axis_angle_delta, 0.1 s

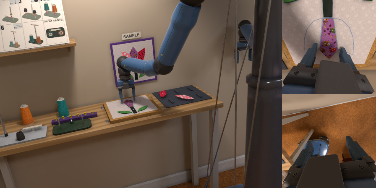R 567 -380 141, 0 0 -100, 0 -100 0, 94. L 535 435 44, 0 0 -100, 21 98 0, 64. Base. Camera -919 711 614, 91 -22 -35, -28 -96 -10

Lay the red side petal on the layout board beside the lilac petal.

right position: 0.0 0.0 0.0
left position: 0.3 -1.5 2.5; rotation: 0.00 0.00 -1.00 16.0
